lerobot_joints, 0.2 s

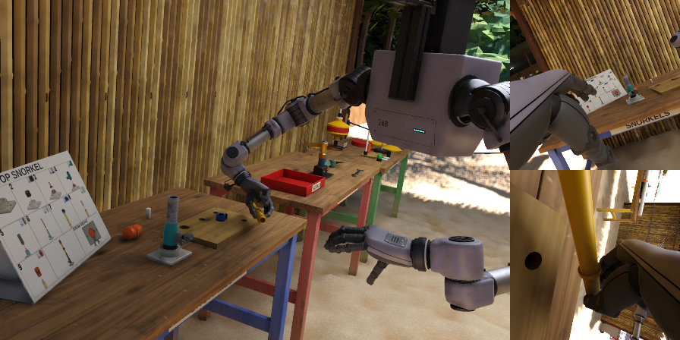R joints -32 68 90 116 -89 162, 189 -453 66, 30 71 -64, -95 30 -12, 16, tips 15 32 124, 22 63 125, 5 63 125, -12 43 56, -28 40 51. L joints -13 32 101 -72 57 108, 390 182 202, 17 -64 -75, -52 59 -62, 96, tips 15 12 123, 26 -105 124, 5 -106 125, -16 -106 122, -40 -102 103. Torso joints 489. Base. Camera 1113 832 587, -55 -80 -22, -83 54 11
{"right_j1.pos": -31.6, "right_j2.pos": 68.0, "right_j3.pos": 90.1, "right_j4.pos": 115.9, "right_j5.pos": -88.6, "right_j6.pos": 162.4, "right_grip.pos": 17, "right_thumb_x.pos": 15.1, "right_thumb_y.pos": 31.6, "right_thumb_z.pos": 124.3, "right_index_x.pos": 21.9, "right_index_y.pos": 62.9, "right_index_z.pos": 124.9, "right_middle_x.pos": 5.0, "right_middle_y.pos": 63.2, "right_middle_z.pos": 125.2, "right_ring_x.pos": -11.8, "right_ring_y.pos": 42.6, "right_ring_z.pos": 55.8, "right_little_x.pos": -27.7, "right_little_y.pos": 39.8, "right_little_z.pos": 51.3, "left_j1.pos": -12.7, "left_j2.pos": 32.3, "left_j3.pos": 101.3, "left_j4.pos": -71.9, "left_j5.pos": 56.7, "left_j6.pos": 108.4, "left_grip.pos": 100, "left_thumb_x.pos": 15.0, "left_thumb_y.pos": 12.0, "left_thumb_z.pos": 123.1, "left_index_x.pos": 25.9, "left_index_y.pos": -105.4, "left_index_z.pos": 124.4, "left_middle_x.pos": 5.0, "left_middle_y.pos": -106.2, "left_middle_z.pos": 125.3, "left_ring_x.pos": -16.1, "left_ring_y.pos": -106.4, "left_ring_z.pos": 121.7, "left_little_x.pos": -39.7, "left_little_y.pos": -102.0, "left_little_z.pos": 103.2, "t1.pos": 489.1, "forward.pos": 0.0, "left.pos": 0.0, "turn_left.pos": 0.0}

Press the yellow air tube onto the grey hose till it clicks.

{"right_j1.pos": -25.1, "right_j2.pos": 67.1, "right_j3.pos": 94.5, "right_j4.pos": 108.6, "right_j5.pos": -90.5, "right_j6.pos": 164.8, "right_grip.pos": 2, "right_thumb_x.pos": 17.3, "right_thumb_y.pos": 52.8, "right_thumb_z.pos": 116.9, "right_index_x.pos": 20.9, "right_index_y.pos": 53.6, "right_index_z.pos": 121.6, "right_middle_x.pos": 5.0, "right_middle_y.pos": 52.5, "right_middle_z.pos": 121.0, "right_ring_x.pos": -11.6, "right_ring_y.pos": 42.5, "right_ring_z.pos": 55.8, "right_little_x.pos": -27.5, "right_little_y.pos": 40.1, "right_little_z.pos": 50.9, "left_j1.pos": -12.7, "left_j2.pos": 32.2, "left_j3.pos": 101.3, "left_j4.pos": -71.9, "left_j5.pos": 56.7, "left_j6.pos": 108.4, "left_grip.pos": 100, "left_thumb_x.pos": 15.0, "left_thumb_y.pos": 11.9, "left_thumb_z.pos": 123.1, "left_index_x.pos": 25.9, "left_index_y.pos": -105.4, "left_index_z.pos": 124.4, "left_middle_x.pos": 5.0, "left_middle_y.pos": -106.2, "left_middle_z.pos": 125.3, "left_ring_x.pos": -16.1, "left_ring_y.pos": -106.4, "left_ring_z.pos": 121.7, "left_little_x.pos": -39.7, "left_little_y.pos": -102.0, "left_little_z.pos": 103.2, "t1.pos": 489.1, "forward.pos": -0.1, "left.pos": 0.0, "turn_left.pos": 0.0}
